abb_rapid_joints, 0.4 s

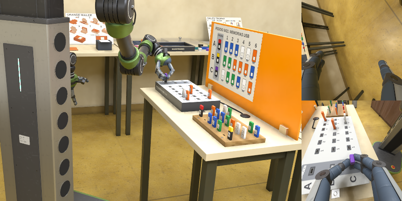R joints -10 39 65 119 114 21, 573 -261 839, -66 -42 -63, -58 81 7, 3, tips 0 -10 144, 12 10 146, -12 10 146. L joints 0 -9 119 0 -104 0, 509 221 700, 72 0 -69, -69 0 -72, 126, tips 0 75 145, 12 -74 147, -12 -74 147. Torso joints 458. Base. Camera -1029 -807 1263, 89 34 -31, 38 -93 5
T_ROB_R: MoveAbsJ [-10.4,39.5,65.2,118.5,113.9,21.2], vmax, fine, tool0;
T_ROB_R: g_MoveTo 2.5;
T_ROB_R: Set_thumb [0.0,-9.9,143.9];
T_ROB_R: Set_index [11.5,9.8,146.1];
T_ROB_R: Set_middle [-11.5,9.6,146.2];
T_ROB_L: MoveAbsJ [0.1,-8.7,118.8,0.1,-103.8,0.0], vmax, fine, tool0;
T_ROB_L: g_MoveTo 126.1;
T_ROB_L: Set_thumb [0.0,75.2,145.4];
T_ROB_L: Set_index [11.5,-74.1,146.5];
T_ROB_L: Set_middle [-11.5,-74.1,146.5];
Set_torso [458.0];
Set_base [0.0,0.0,0.0];

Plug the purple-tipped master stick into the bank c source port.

T_ROB_R: MoveAbsJ [-10.4,39.4,65.0,118.8,113.7,21.5], vmax, fine, tool0;
T_ROB_R: g_MoveTo 0.0;
T_ROB_R: Set_thumb [0.0,12.7,130.9];
T_ROB_R: Set_index [11.5,-9.9,136.5];
T_ROB_R: Set_middle [-11.5,-10.2,136.6];
T_ROB_L: MoveAbsJ [0.1,-8.4,118.7,0.1,-104.1,-0.1], vmax, fine, tool0;
Set_base [-0.2,-0.1,0.0];
